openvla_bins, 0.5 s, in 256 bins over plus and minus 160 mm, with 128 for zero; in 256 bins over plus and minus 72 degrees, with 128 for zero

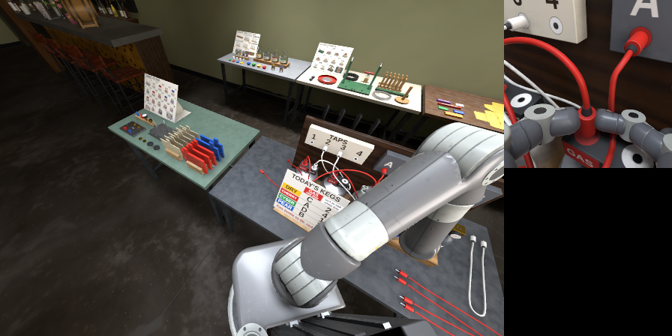R 556 92 785, 2 -56 83, 99 9 4, 11, tips 0 -19 157, 30 94 176, 0 15 161, -30 94 176. Base. Camera 1668, 0 -64 -77

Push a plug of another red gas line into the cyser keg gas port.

128 131 132 128 128 128 0 128 128 128 128 128 128 128 128 128 128 128 128 128 128 128
